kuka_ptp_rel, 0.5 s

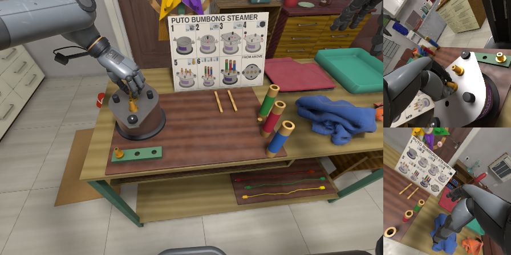R joints 50 122 -26 119 110 -66 29, 495 -382 1162, 0 0 -100, 100 0 0, 96, tips 17 -13 122, 29 106 123, 6 107 125, -18 107 121. L joints 94 63 -89 81 143 -74 -91, 597 163 955, 12 -6 -99, 43 90 0, 9, tips 17 -33 123, 25 -60 125, 6 -58 125, -13 -54 121. Torso joints 577. Camera 127 -5 1327, 64 -4 -77, -6 -100 0

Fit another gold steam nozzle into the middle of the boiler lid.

R: PTP_REL {A1 -0.01, A2 -0.05, A3 0.03, A4 -0.02, A5 -0.04, A6 -0.03, A7 0.02}
L: PTP_REL {A1 -0.09, A2 -0.08, A3 0.00, A4 -0.07, A5 -0.03, A6 0.05, A7 -0.05}
L: GRIP(15.0)
L: SET_thumb({thumb_x -2.3, thumb_y 14.1, thumb_z 4.5})
L: SET_index({index_x 1.1, index_y -12.0, index_z 2.5})
L: SET_middle({middle_x 0.0, middle_y -7.2, middle_z 0.6})
L: SET_ring({ring_x 0.2, ring_y -3.1, ring_z 0.0})
